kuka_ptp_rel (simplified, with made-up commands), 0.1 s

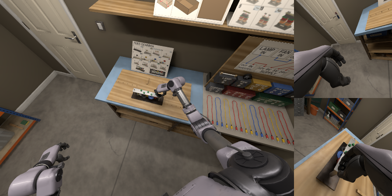R joints 17 22 86 51 -80 -50, 529 -340 123, -1 0 -100, 65 76 0, 17, tips 14 30 124, 22 61 125, 5 63 125, -11 40 62, -27 38 56. L joints -9 36 122 26 -72 19, 440 389 206, 0 0 -100, -100 0 0, 44, tips 15 -18 124, 23 -76 126, 5 -76 125, -13 -76 122, -34 -77 109. Torso joints 797. Base. Head -29 62. Camera 216 -32 871, 41 -23 -88, -49 -87 0

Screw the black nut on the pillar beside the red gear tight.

R: PTP_REL {A1 -2.40, A2 -2.31, A3 2.97, A4 -9.14, A5 3.12, A6 11.63}
R: GRIP(1.8)
R: SET_ring({ring_x 0.0, ring_y 0.0, ring_z -1.7})
L: GRIP(43.9)
